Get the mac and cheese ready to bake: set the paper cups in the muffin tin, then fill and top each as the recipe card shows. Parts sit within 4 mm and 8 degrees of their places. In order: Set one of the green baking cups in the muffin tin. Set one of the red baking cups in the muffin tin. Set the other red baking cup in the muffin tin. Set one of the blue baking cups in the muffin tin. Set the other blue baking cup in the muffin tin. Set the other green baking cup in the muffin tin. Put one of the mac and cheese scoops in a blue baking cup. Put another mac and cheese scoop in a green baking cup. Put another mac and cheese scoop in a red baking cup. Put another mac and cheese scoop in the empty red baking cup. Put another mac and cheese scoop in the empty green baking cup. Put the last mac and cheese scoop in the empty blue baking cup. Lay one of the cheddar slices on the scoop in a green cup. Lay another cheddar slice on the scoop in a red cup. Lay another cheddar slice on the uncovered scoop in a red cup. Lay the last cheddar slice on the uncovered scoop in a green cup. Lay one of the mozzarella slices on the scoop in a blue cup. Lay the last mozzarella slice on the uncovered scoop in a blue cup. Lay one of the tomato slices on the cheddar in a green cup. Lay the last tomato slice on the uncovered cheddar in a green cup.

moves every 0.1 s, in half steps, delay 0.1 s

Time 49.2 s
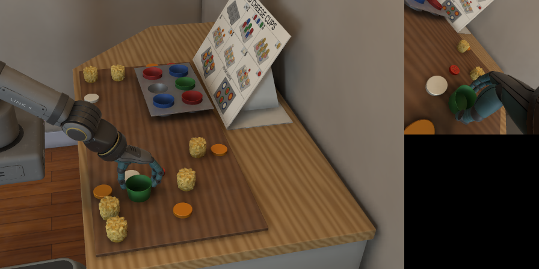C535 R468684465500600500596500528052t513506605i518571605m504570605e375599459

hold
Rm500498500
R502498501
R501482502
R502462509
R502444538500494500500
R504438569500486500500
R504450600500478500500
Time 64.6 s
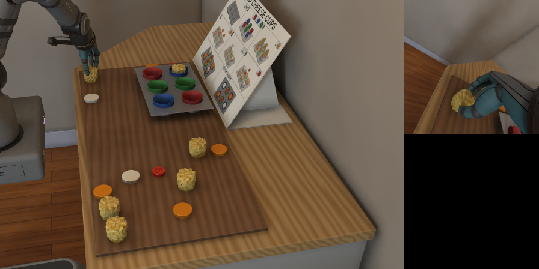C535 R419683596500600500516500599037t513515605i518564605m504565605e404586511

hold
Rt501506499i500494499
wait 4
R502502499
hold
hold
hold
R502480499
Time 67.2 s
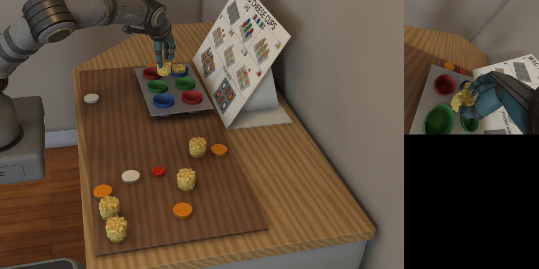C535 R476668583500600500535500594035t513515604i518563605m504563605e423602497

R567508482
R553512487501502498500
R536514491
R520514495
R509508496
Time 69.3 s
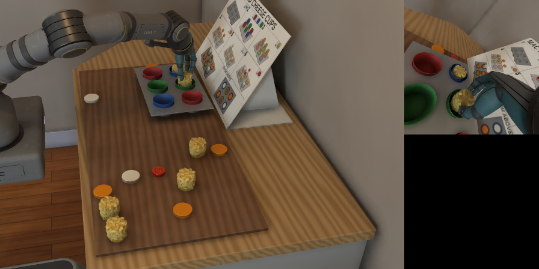C535 R491677579500600500538500592035t513515604i518563605m504563605e431612499

R501514498t500499500i500501500m500501500
Rt500499500i500501500m500502500
Rt500498500i500502500m500503500
Rt500497500i500503500m500503500
Rt500496500i500504500m500504500
hold
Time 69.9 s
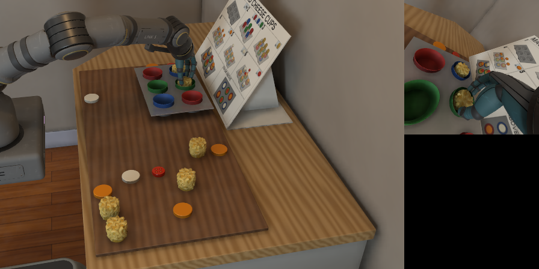C535 R491680579500600500538500592041t513512605i518566605m504566605e431613499

hold
Rm500501500
Rt500499500
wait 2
R501482490
R502468476500502500500
R508464438500510500500
R511474402500520500500t500497500i500503500m500503500
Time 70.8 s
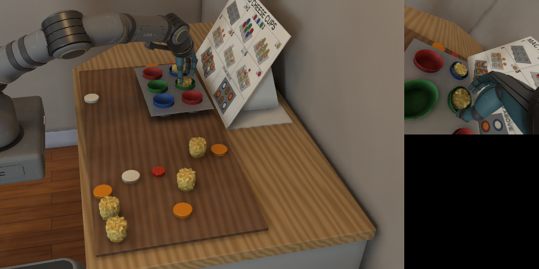C535 R491676577500600500539500592046t512510605i518568605m504569605e430612498

R516484376500528500500t500496500i500504500m500504500e459468429
R517492366500534500500e454470432
R517496364499538502500e452470440
R517498364499540502500e451470450
R517500364499540502500e454474457
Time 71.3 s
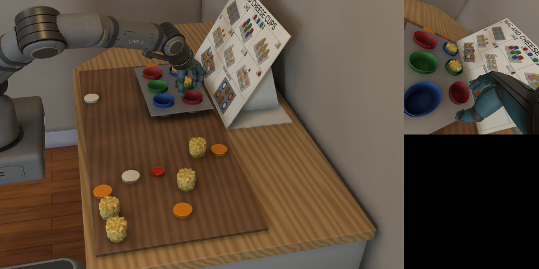C535 R495674550500600500559500580054t512506605i518572605m503573605e421605484

R517500366498538499500e454480461
R518500370498536499500e459486466
R516500378500532500500e465490468
R515502390500526500500
R513504404500520500500
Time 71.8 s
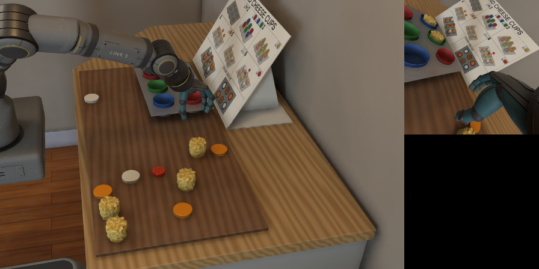C535 R498674521500600500579500561054t512506605i518572605m503573605e412600476

R511506420
R509508436
R505510456
R503510472
hold
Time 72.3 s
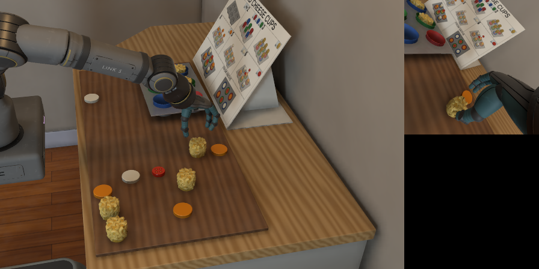C535 R500675506500600500583499556054t512506605i518572605m503573605e409602470

R502504494
hold
hold
hold
R499514502
R499528502
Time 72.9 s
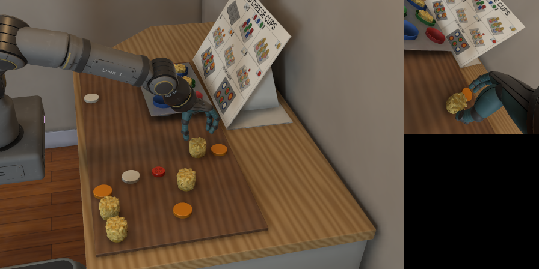C535 R501676504500600500583500556054t512506605i518572605m503573605e409603469

R499534502
R499530502t500503500i500497500m500497500
R500520500t500509500i500491500m500492500
Rt500512500i500488500m500488500
R502504501t500511500i500489500m500488500
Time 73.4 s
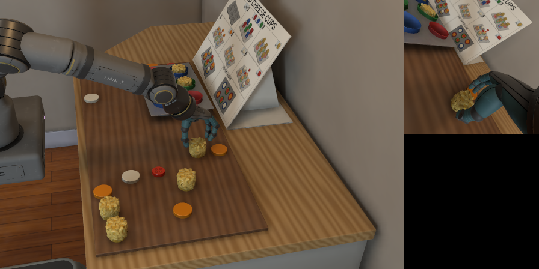C535 R500682505500600500583500556051t512507605i518571605m503571605e411605468

Rt500502500i500499500m500499500
Rt501504499i499498499
Rt501505499m500502499
Rt501508499i500495499m500497499
hold
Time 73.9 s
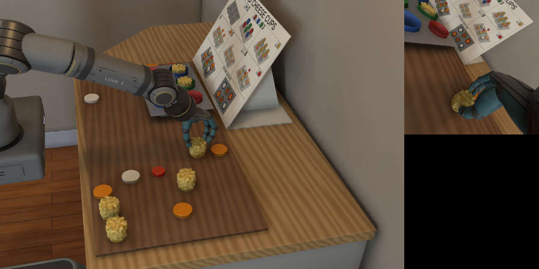C535 R500683505500600500583500556037t513514605i518563605m503564605e411605468

hold
hold
Rt500507499
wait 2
R499480502
R500458508
R499436535500494500500
R497428567499488502500
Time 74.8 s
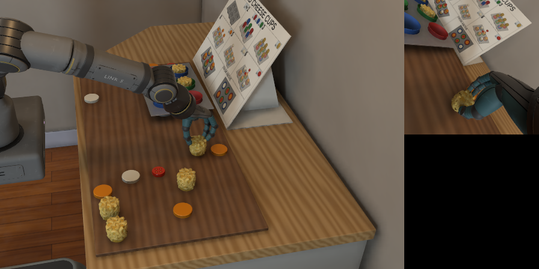C535 R500680505500600500583500556035t513515604i518563605m503563605e410604469

R494440600500482500500
R492460618500480500500
R491480628500478500500e529496541
R491490630500478500500e534504542
R490496626500480500500
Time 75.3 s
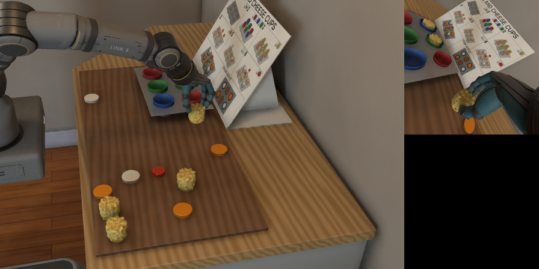C535 R499669526500600500576500566035t512515604i518563605m503563605e412599477

R490500617500482500500
R491502603500484500500
R495504590502488501500
R495508573502492501500
R495510557
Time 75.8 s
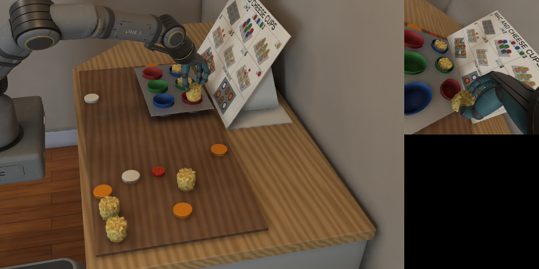C535 R497669551500600499566501575035t512515604i518563605m503563605e419601487

R496514538
R498514522
hold
hold
hold
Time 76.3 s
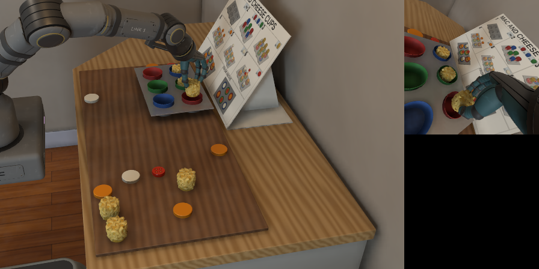C535 R496671560500600500565500576035t512515604i518563605m503563605e422602492

hold
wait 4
R498516499
R498532499
R498540499
R500536500t500505500i499496500m500498500
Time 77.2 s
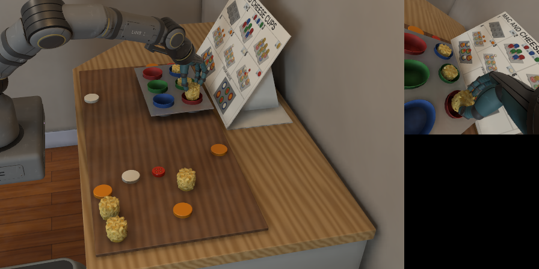C535 R496675560500600500565500576035t512515604i518563605m503563605e423603492

R500526500t500502500i500499500m500499500
R500514500t500499500i500501500m500501500
R501506498t500499500m500502500
Rt500498500i500502500m500502500
R501500498t500497500i500503500m500503500
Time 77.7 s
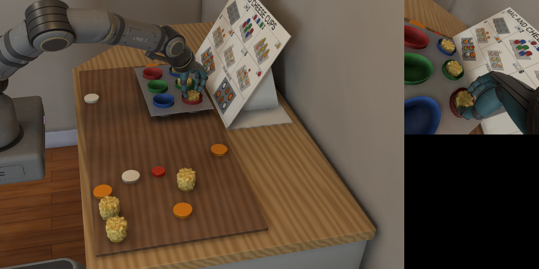C535 R496679560500600500565500576037t512514605i518564605m503564605e424604492

Rt500496500i500505500m500504500
hold
hold
Rm500501500
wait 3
R500482492
R500468477
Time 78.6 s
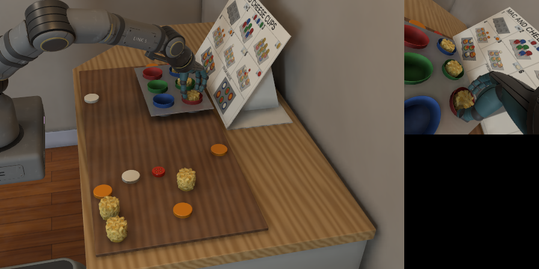C535 R496680560500600500565500576046t512510605i518569605m503569605e424604492

R497464439500506500500
R497474402500514500500t500497500i500503500m500503500
R496484375500522500500t500496500i500504500m500504500
R498492367500526500500e449480443
R496496365500528500500e450484447
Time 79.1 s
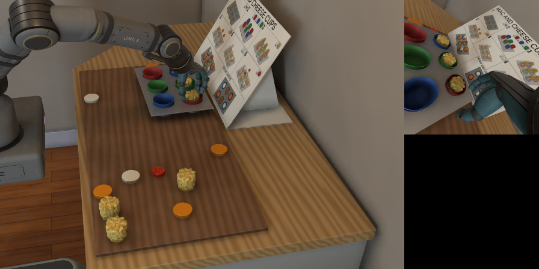C535 R496674545500600500570500571051t512508605i518571605m503571605e417600485

R498500365499530502500e450486454
R496500365499530502500e452488461
R496500365499532502500e453490465
R496500365498530499500
R498500367498530499500
